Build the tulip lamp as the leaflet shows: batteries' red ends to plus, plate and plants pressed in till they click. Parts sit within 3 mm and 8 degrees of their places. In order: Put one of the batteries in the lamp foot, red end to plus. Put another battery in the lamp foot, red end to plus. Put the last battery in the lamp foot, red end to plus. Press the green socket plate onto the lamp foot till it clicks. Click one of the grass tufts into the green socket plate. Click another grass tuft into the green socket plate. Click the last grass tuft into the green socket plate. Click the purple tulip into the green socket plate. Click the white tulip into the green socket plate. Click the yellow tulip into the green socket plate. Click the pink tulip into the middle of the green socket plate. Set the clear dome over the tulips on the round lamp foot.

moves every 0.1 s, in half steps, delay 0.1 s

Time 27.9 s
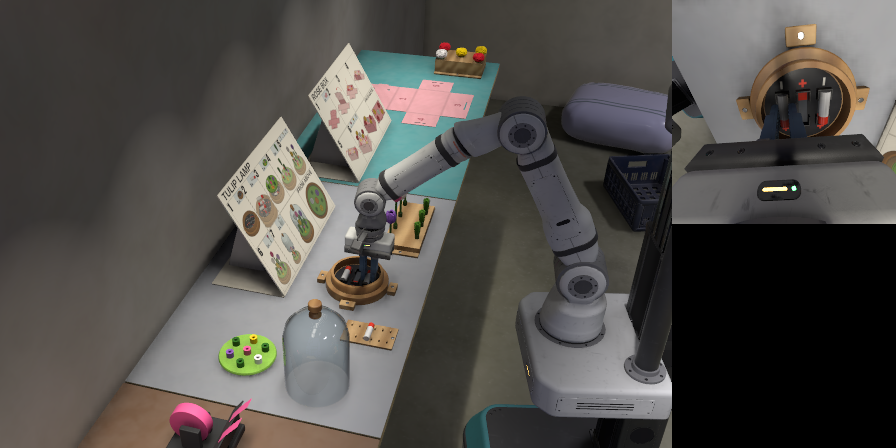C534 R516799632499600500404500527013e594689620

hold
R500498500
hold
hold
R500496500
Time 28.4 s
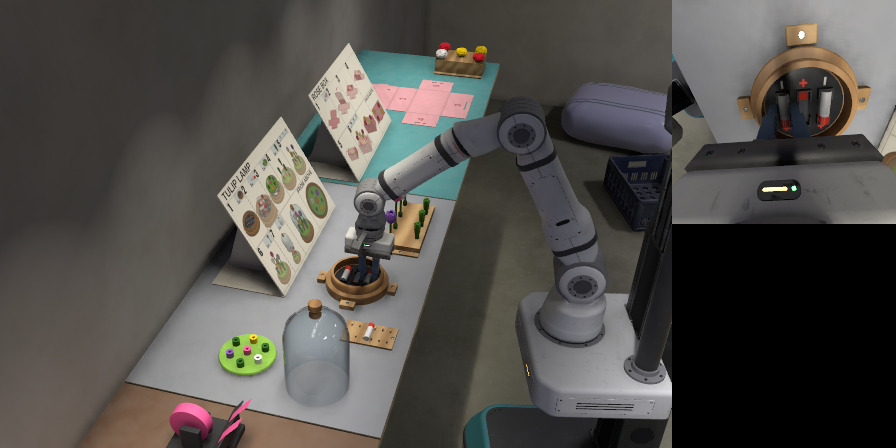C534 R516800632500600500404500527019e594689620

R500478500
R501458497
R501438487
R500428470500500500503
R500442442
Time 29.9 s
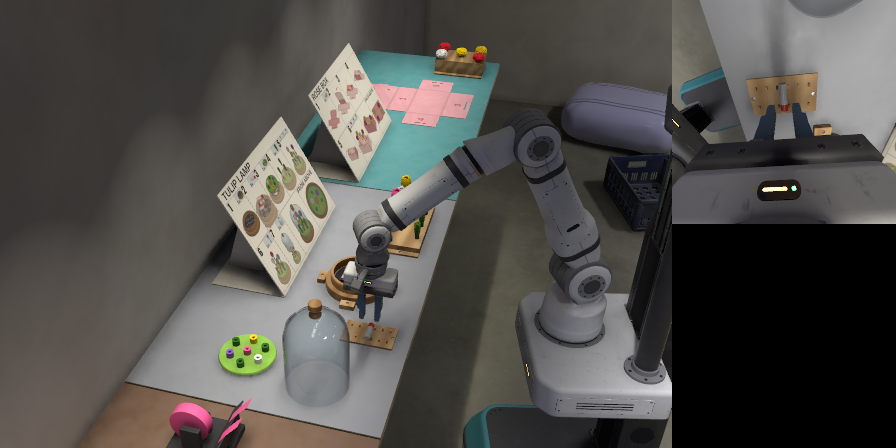C534 R516794588500600500404500527024e596688605

R501506497
hold
hold
R500516500
R501534502
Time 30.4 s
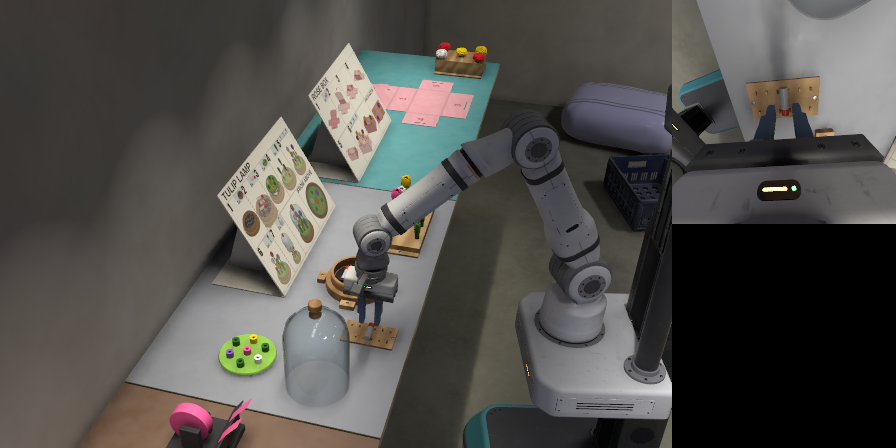C534 R516795587500600500404500527024e595688604

R498538501
R500530500500500500476
R500518500
hold
hold
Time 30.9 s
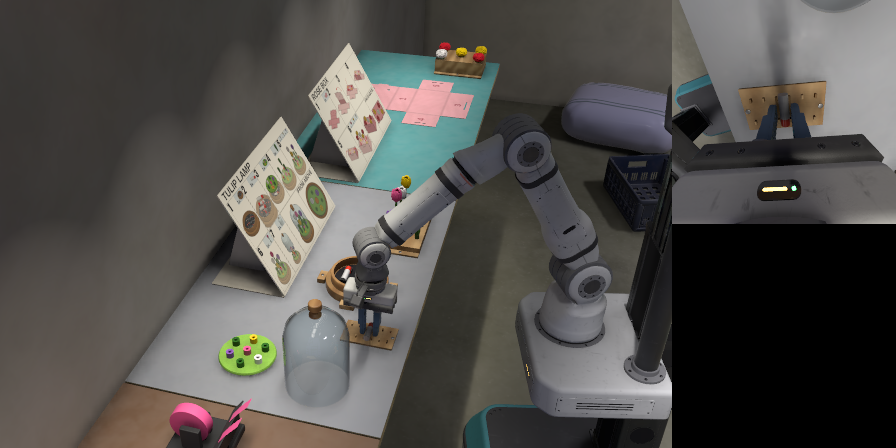C534 R515803587500600500404500527014e591690603

hold
hold
R500494500
R501474502500506500500
R501454508500514500500
R499446520500536500500
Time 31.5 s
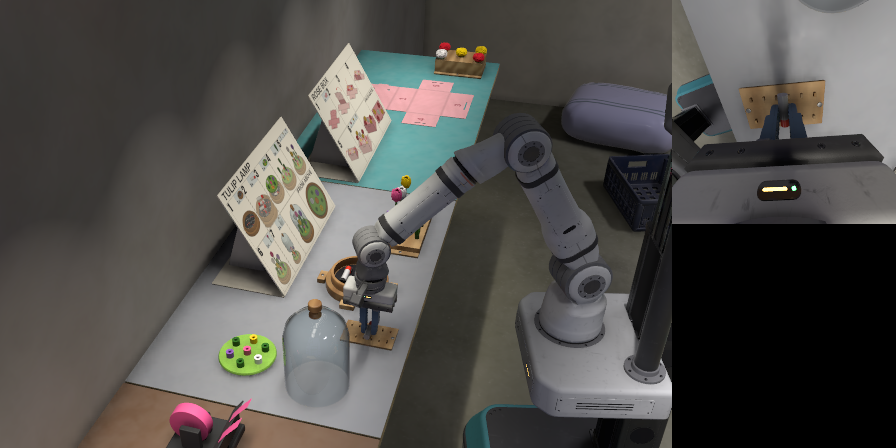C534 R515801587500600500404500529013e592690604

R496450529500558500500
R494462536499570498500
R495472538499574498500
R495480538500574500500
R494484536500572500500
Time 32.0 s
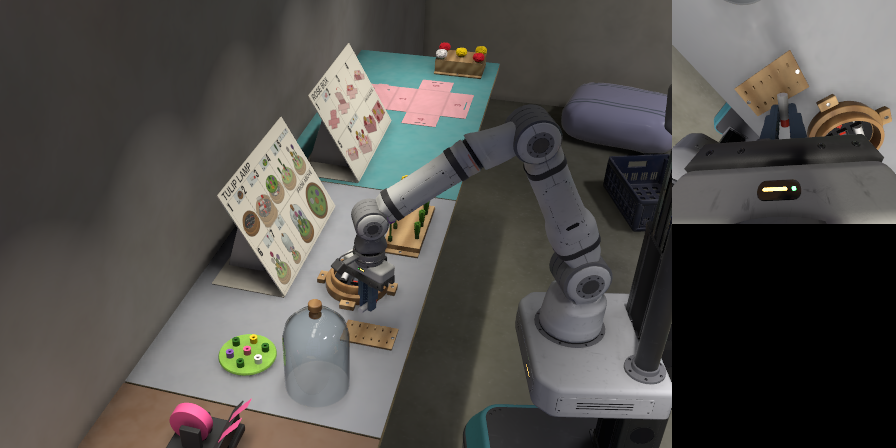C534 R514789595500600500432501573013e597687607

R495486538500572500500
R495490538500574500500
R495490538500574500500
R494492536500574500500
R494494536500574500500
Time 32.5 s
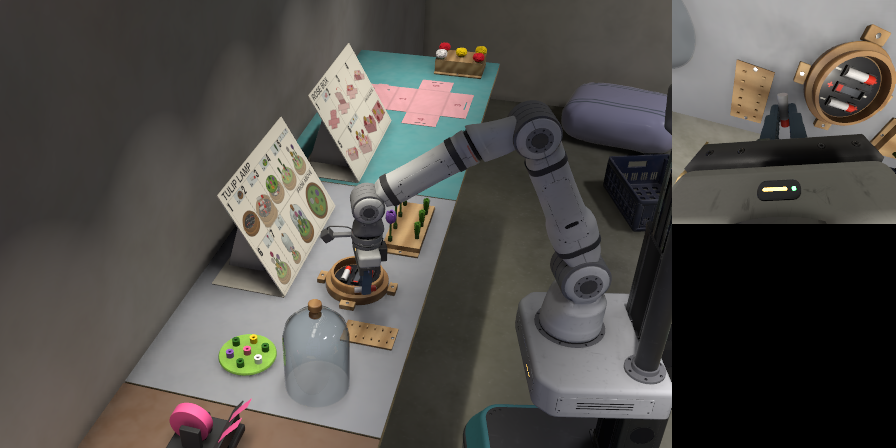C534 R513786605500600500493500600013e598686611

R496496536500572500500
R497498537500572500500
R495498538500574500500
R495500538500574500500
R494502536500572500500
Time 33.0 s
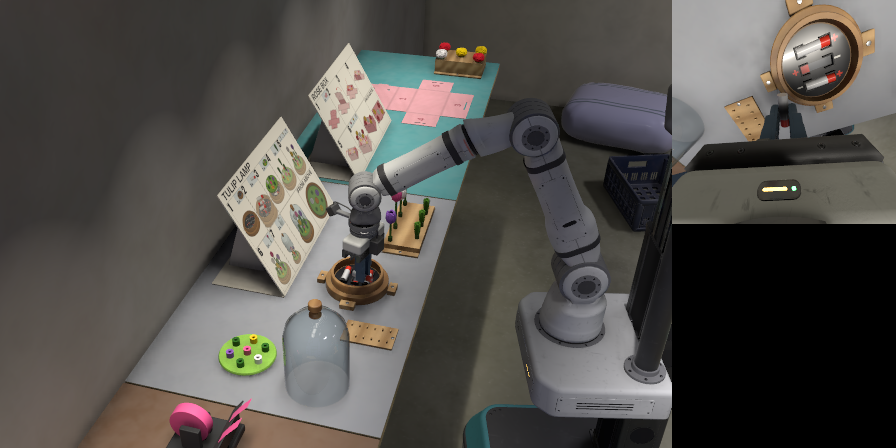C534 R512785617500600500564500577013e597687615

R494502536500572500500
R494504536498574501500
R495508538498574501500
R495510538500572500500
R496514536500570500500
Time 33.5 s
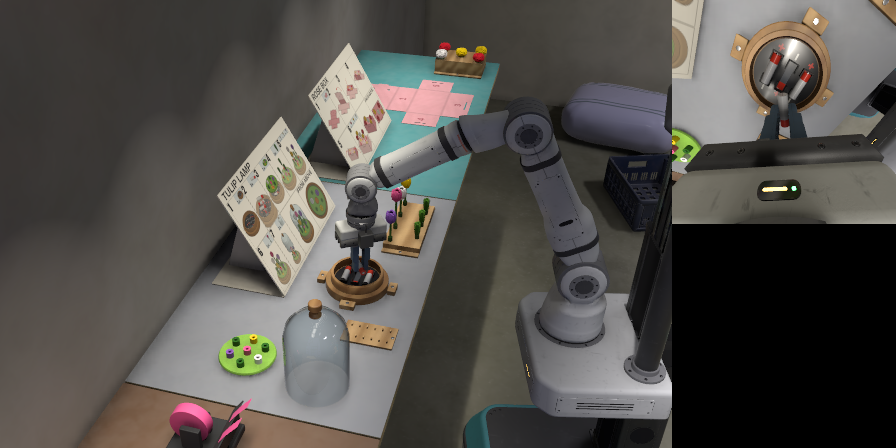C534 R510786626500600500597500525013e596688617

R497518531500564500500
R496524525500548500500
R497526516500532500500
R498516507500516500500
hold
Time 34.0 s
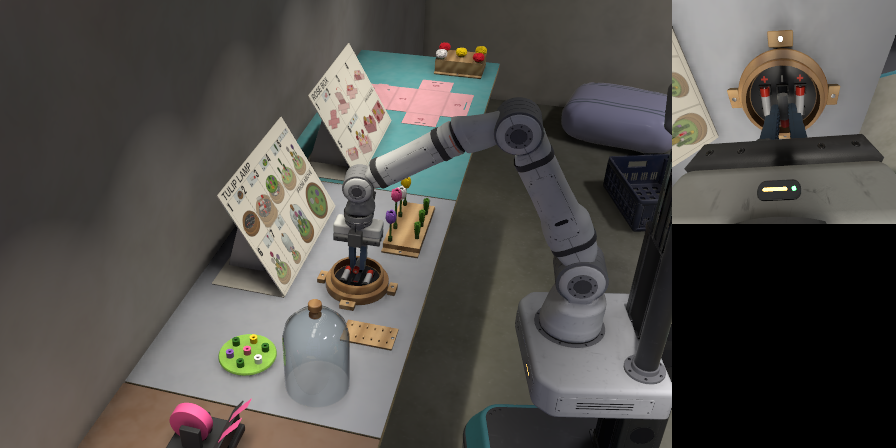C534 R509792633500600500597500475013e592689620

hold
hold
R500512500
R500524500
R500528500
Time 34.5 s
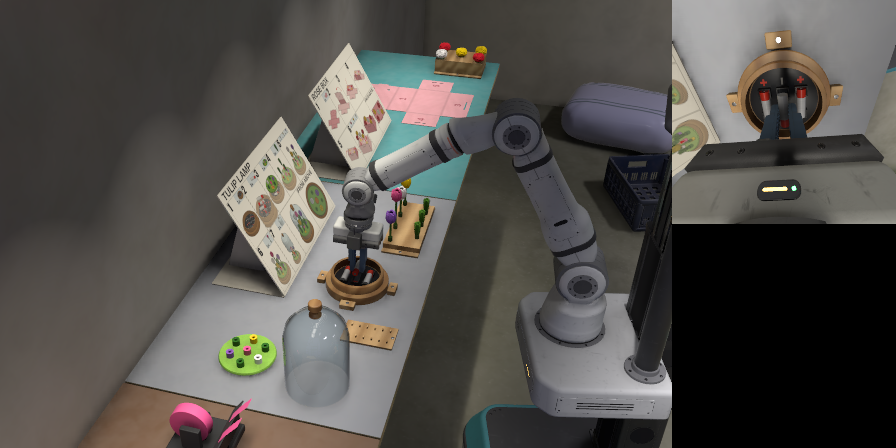C534 R509794633500600500596500473013e592690620

R500524500
R502520499
R500518500
R500520500
R500524500
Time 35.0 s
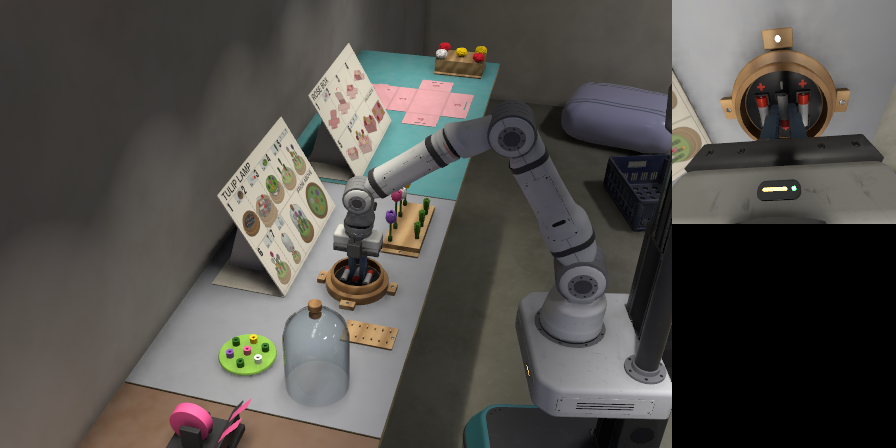C534 R509799633499600500596501473013e589691621

hold
hold
R502510499
R502502499499500498510
R502500499499500498506
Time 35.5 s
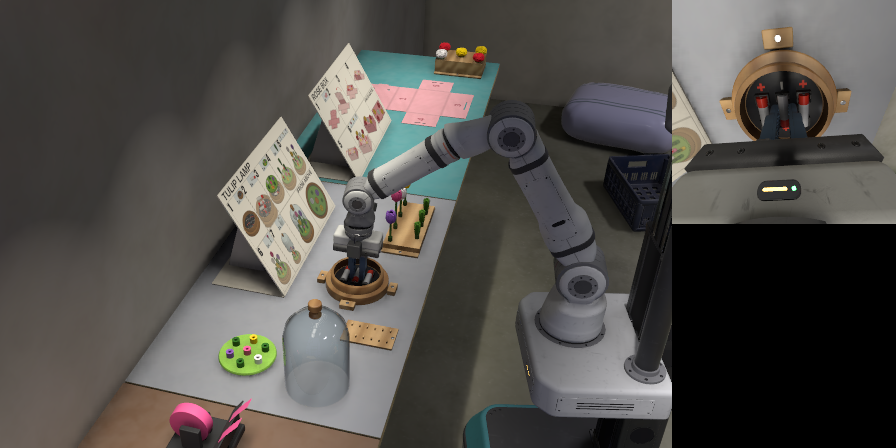C534 R509799633499600500596501473013e589691621

hold
R500498500
R500494500
R500476500
R497454497500496500500
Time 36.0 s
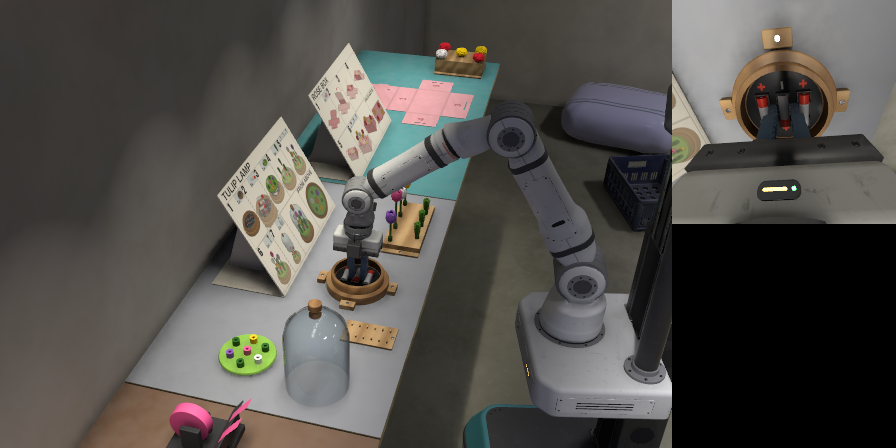C534 R509799633500600500596500473019e589691621

R485436484499480503500
R469434469496462506500
R455450453495444508500
R447468445495432508503
R443482440497428510500
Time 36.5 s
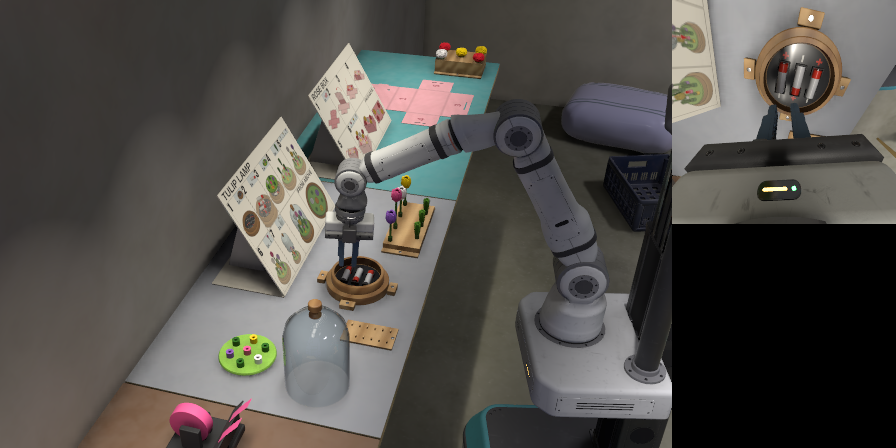C534 R502784626496600496600504506019e592690619

R442488441496430512500
R442492441497430514500
R444496442499428515500
R444498442499428515500
R444500442500430517500
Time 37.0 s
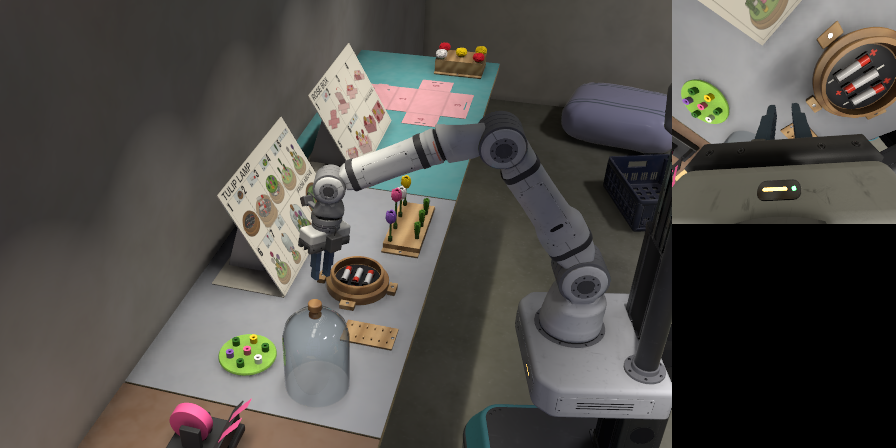C534 R485782608489599488569516571022e581696614

R442504443501430519503
R443504440503430518500
R442506441503430520500
R442508441504430522500
R442510443505432524500
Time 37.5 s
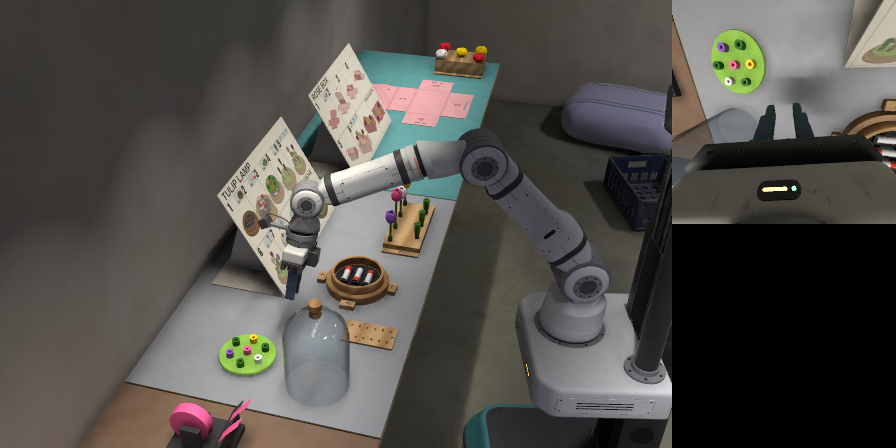C534 R470783594483597481514521597025e573702610

R444512442507432523500
R444514442507432523500
R444518442507432525500
R445524444510436526500
R449528449509442524500
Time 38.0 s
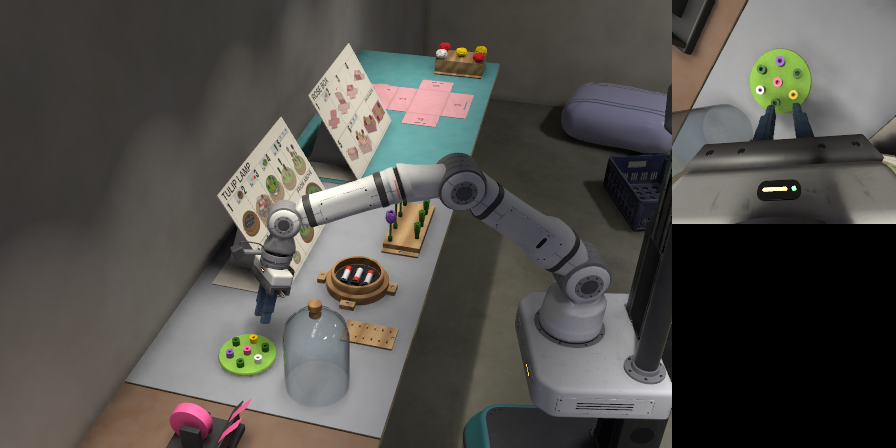C534 R455787578476594474450511586025e562713604

R462528461507458519500
R477528479502474512500
R492516490500488506500
hold
hold
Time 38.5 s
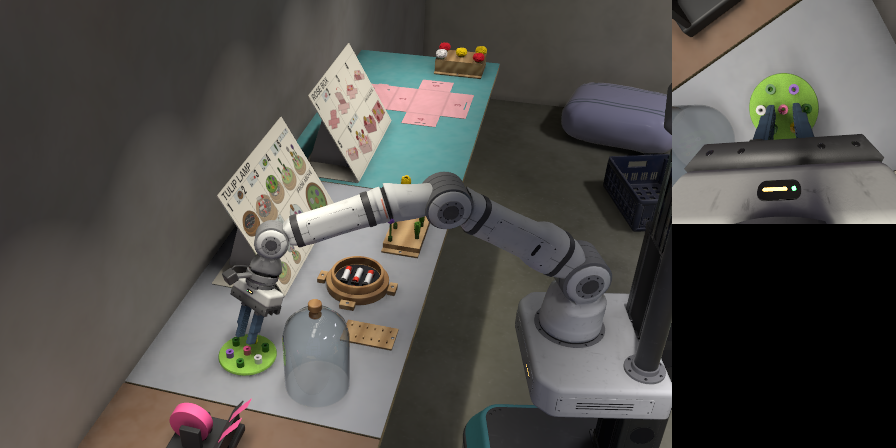C534 R448794571473592471427501568025e555723601

hold
R499512498
R501526497
R503534497
R504530499
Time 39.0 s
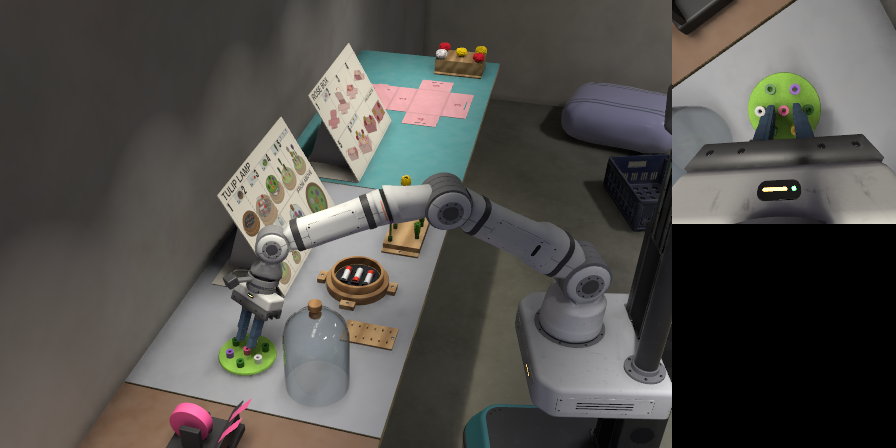C534 R448798570473592471427500569025e555723601

R502526499
R500522500
R500512500
hold
hold
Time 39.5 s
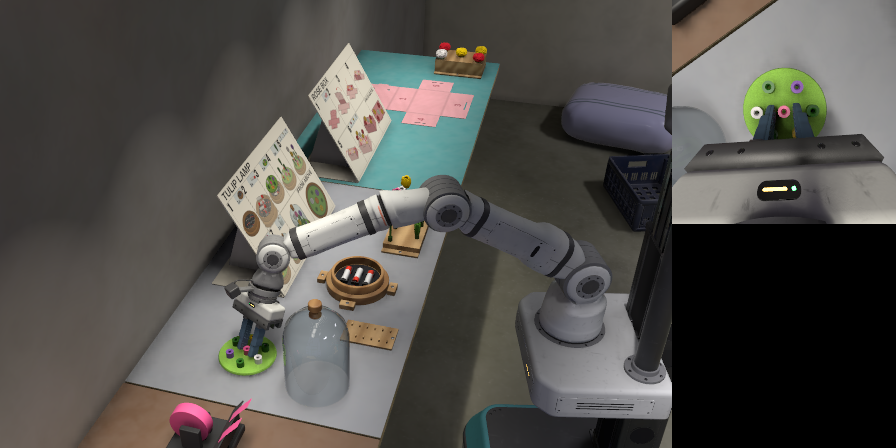C534 R448803570473592471427500569025e554724600

R500502500502500499475
hold
R500500500500500500500
hold
R501498502
R503478501
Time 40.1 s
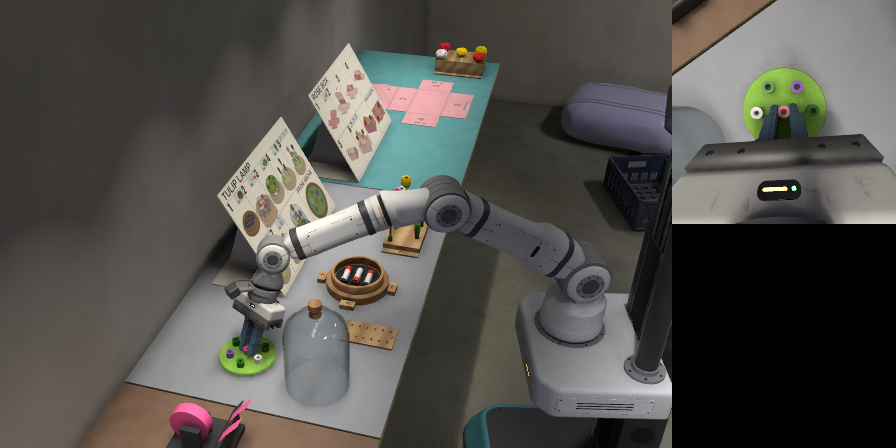C534 R448803570473592471427500569015e554724600

R507454506500504500500
R524438523501516497500
R541438542502528493500
R552448553503536490500
R554464559503540490500
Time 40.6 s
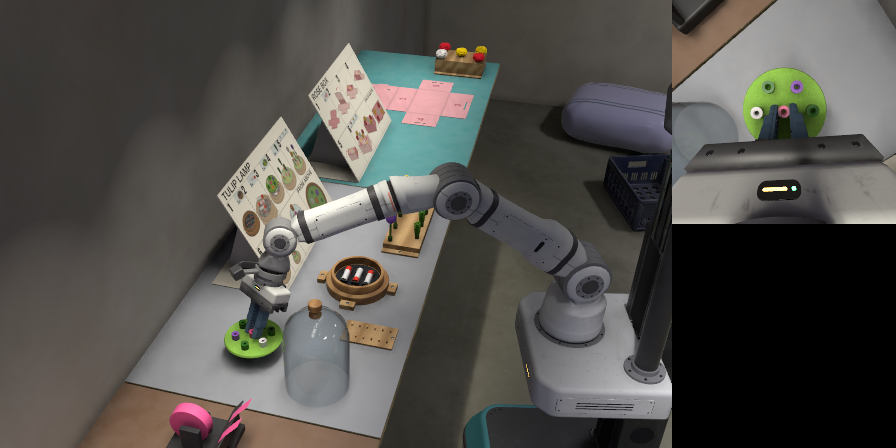C534 R453792575472593475436501576015e560716602

R554476559504542492500
R556480558504542492500
R558484557504540494500
R556486558504540494500
R556488558503542497500
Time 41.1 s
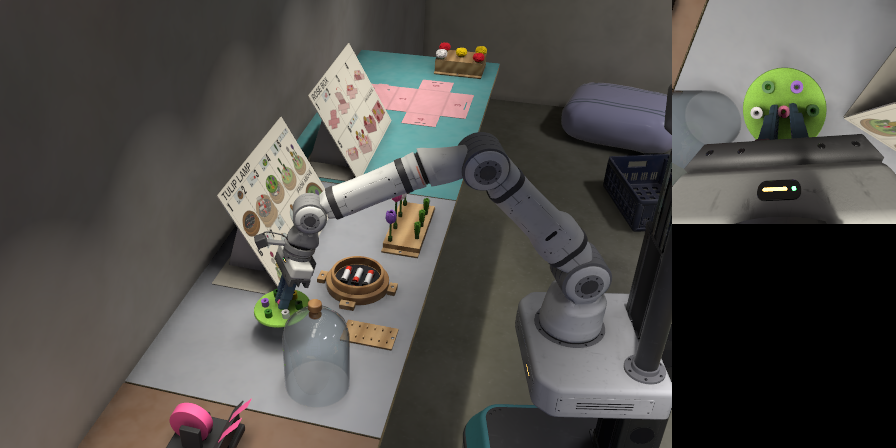C534 R468784590471595489469502595015e575701606

R554490559503542497500
R556492558504540499500
R556494558503540501500
R556496558503542501500
R556496558503542501500
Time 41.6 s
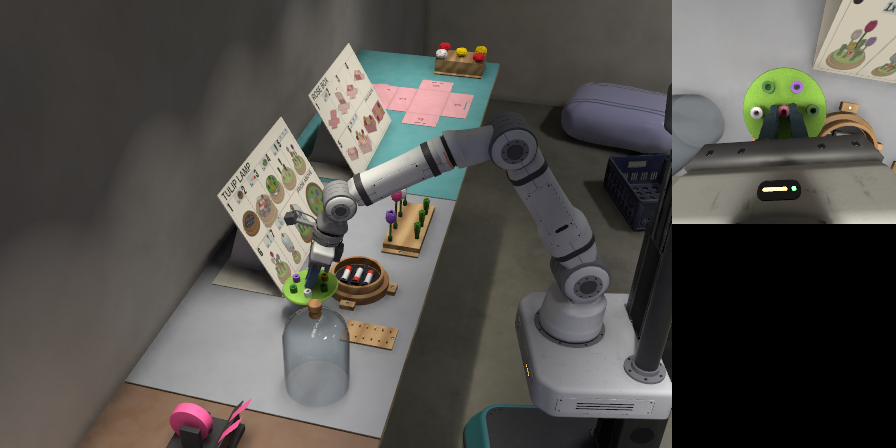C534 R483782606470595502507500600015e588691610

R555498556503542503500
R556500558504542505500
R554504559502540506500
R553508557503540507500
R553512555503538507500
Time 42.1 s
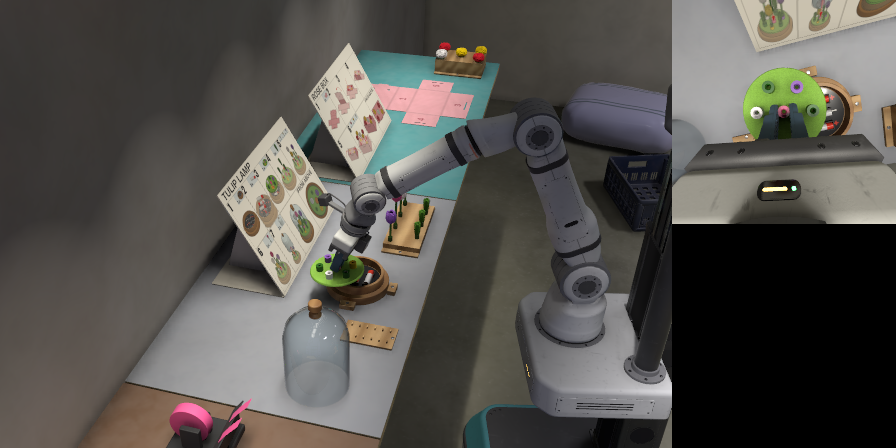C534 R499782624470594518548499588015e603685613

R548516548503536507500
R535522536502526506500
R524524523501516504500
R511516511501508502500
hold
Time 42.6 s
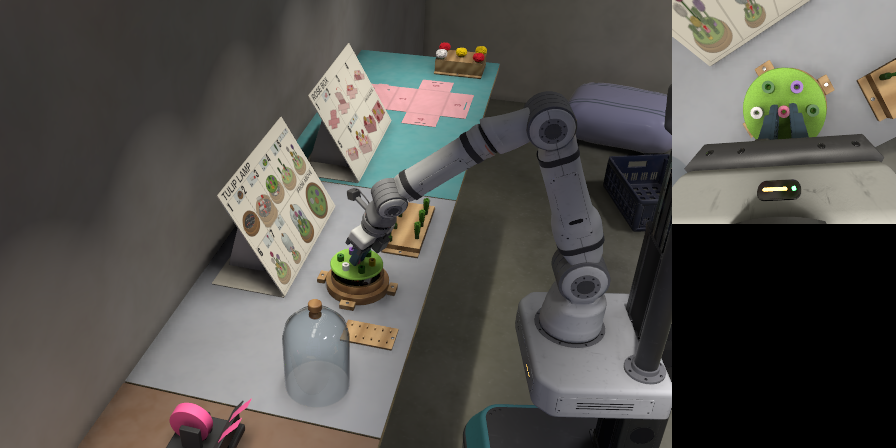C534 R509787633471592526567500574015e607683615

hold
hold
R500510500
R499522498500502500500
R499528498
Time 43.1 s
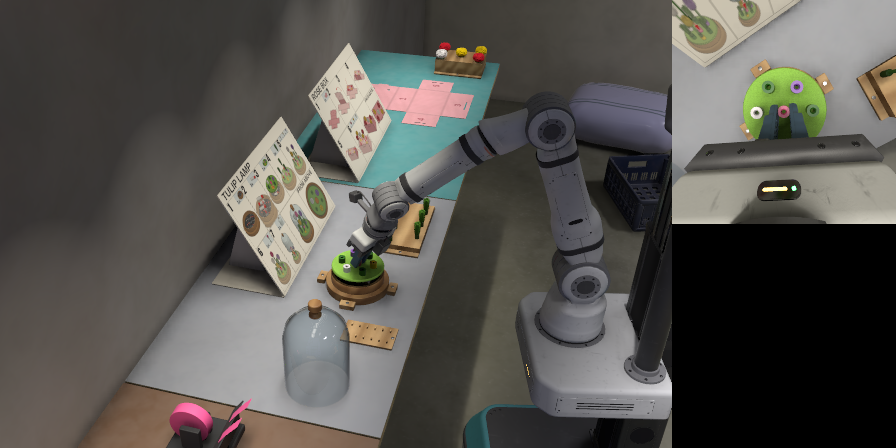C534 R509789634471592527568500573015e606684615

R500526500
R500522500
R500526500
R500528500
hold
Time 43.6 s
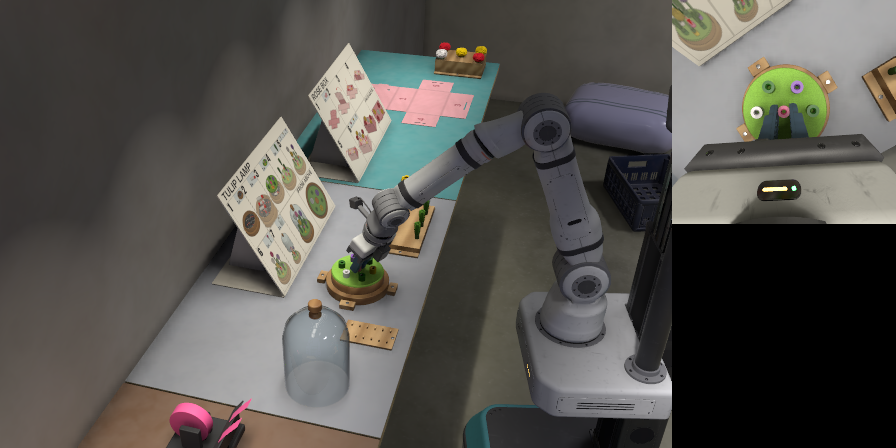C534 R509792634470591528569500573015e603684614

R500526500497500499500
hold
R500524500
R500514500
R500502500497500499510
R500500500
hold
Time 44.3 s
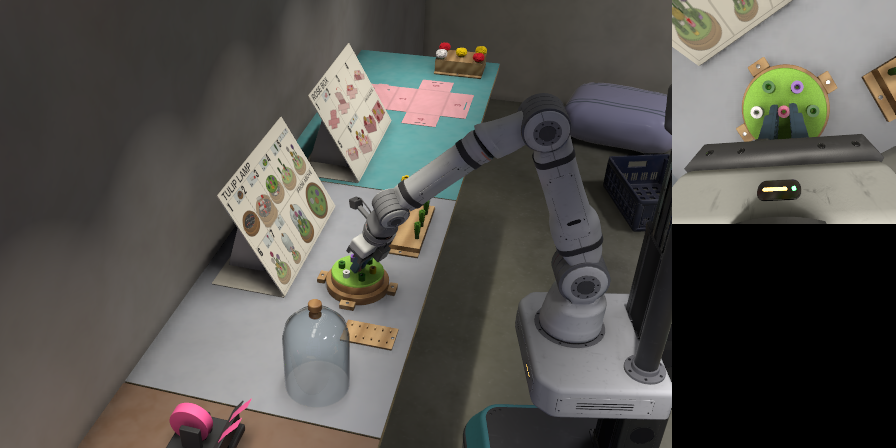C534 R509792634470591528568500573015e604684614

hold
R501498502
R501480502
R503456501
R514438514499496498500
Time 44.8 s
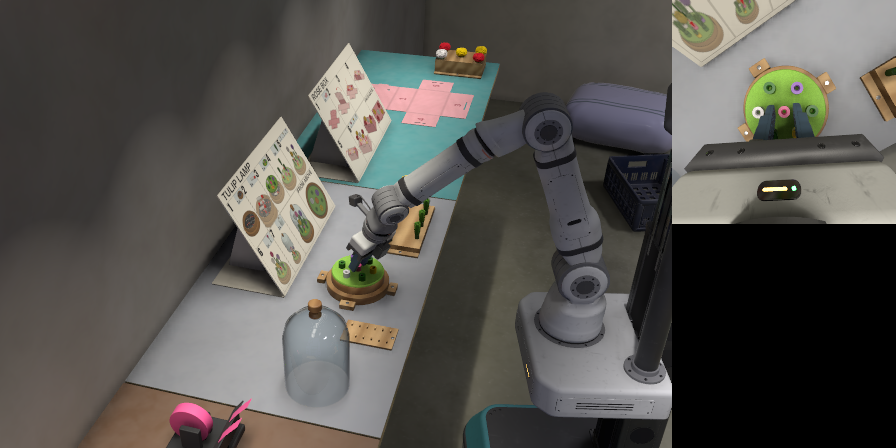C534 R509789634470592527569501573025e605684615

R528432530499492498500
R544444550499488496500
R558462564499486496500
R565480572499484496500
R567490575499482496500
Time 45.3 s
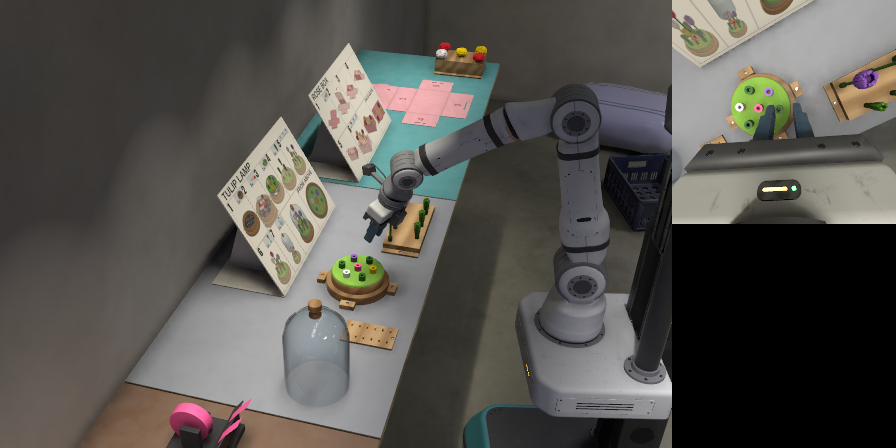C534 R520775646470593523561500579025e619680616

R567500575499482496500
R567508575500482496500
R566514574500482496500
R563520572500482496500
R559528567499484496500
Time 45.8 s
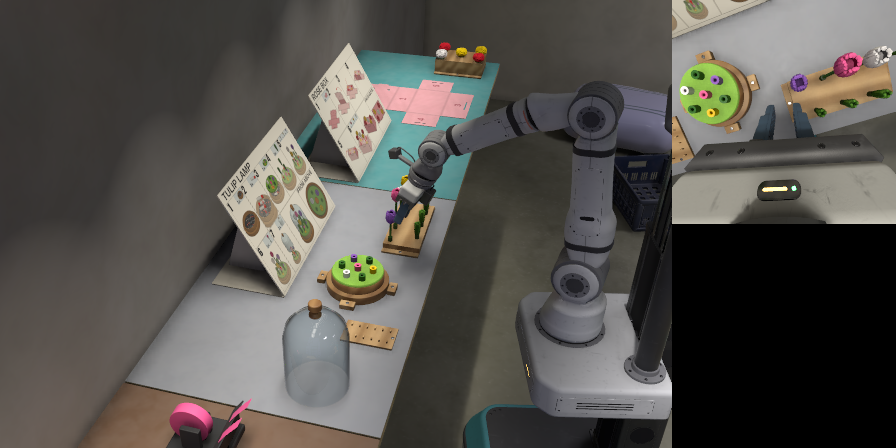C534 R538777666470594516547500588025e630679617

R551534558499486498500
R536536538501490497500
R518530521501494497500
R507518508
hold
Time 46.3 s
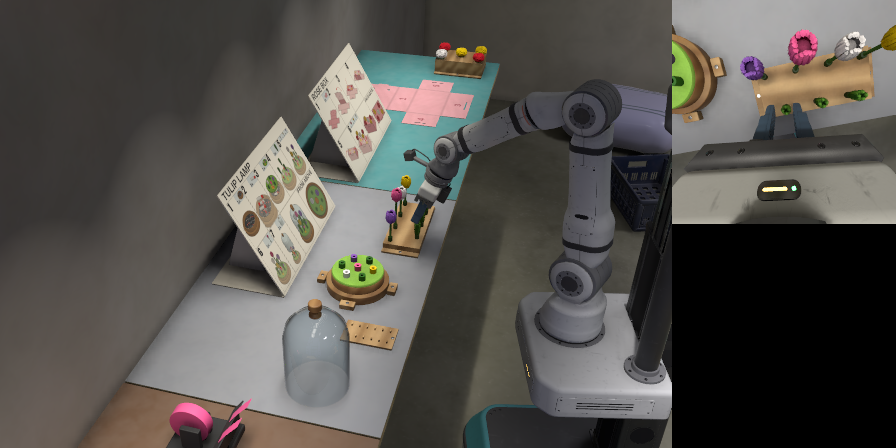C534 R548785677470595512538501592025e629679620

R500500500
hold
R498502501
R498514501
R498526501
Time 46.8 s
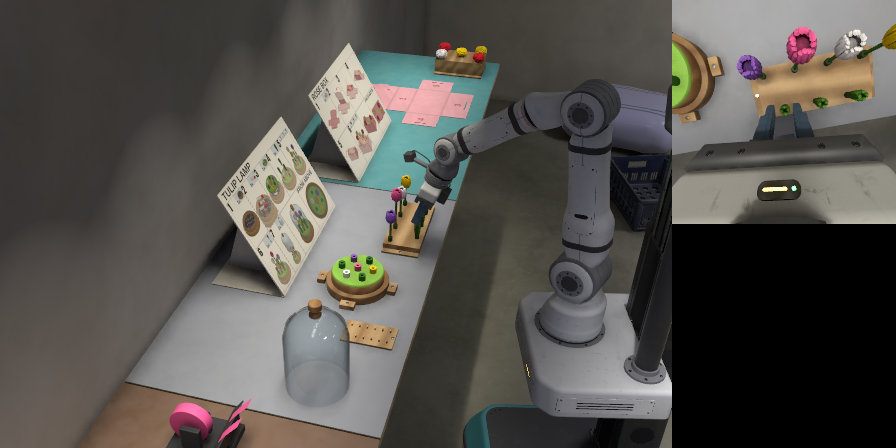C534 R548786677470595512538500592025e628679621

R499532503
R498532501
R500530500
R500522500
R500512500
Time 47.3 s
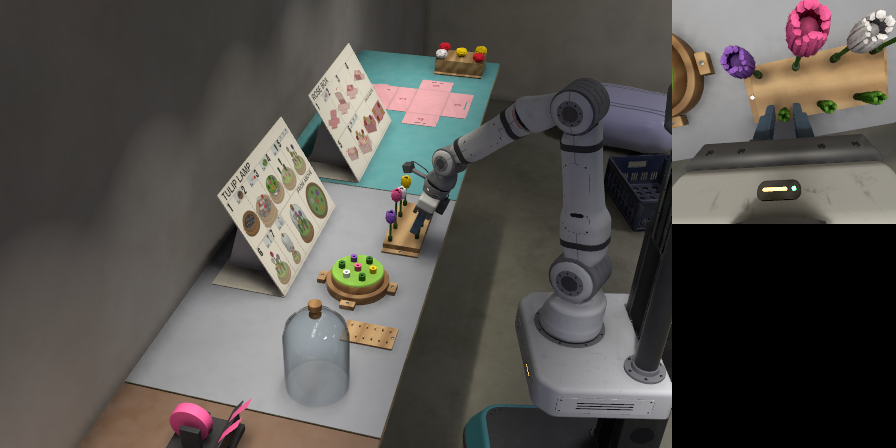C534 R548794677470595512538500592025e624680624

R500504500
hold
R502498499500500500487
hold
R500500500
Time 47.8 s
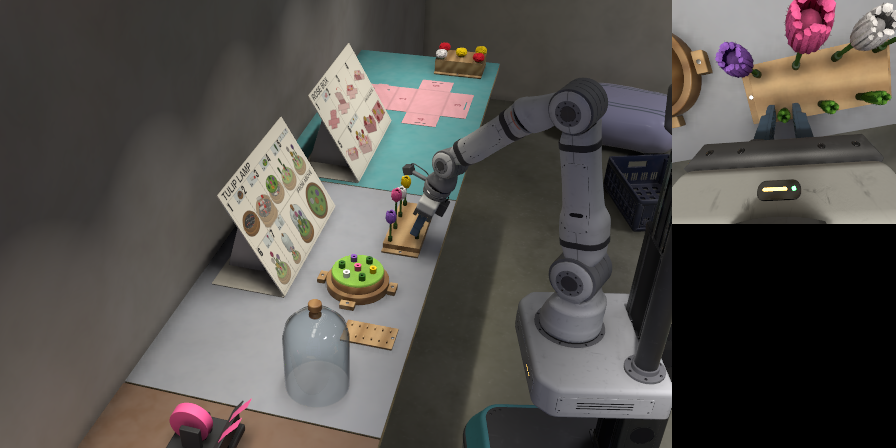C534 R548795677470595512538500592019e623680625

hold
R500498500
R500480500
R497458497500500500497
R487446477
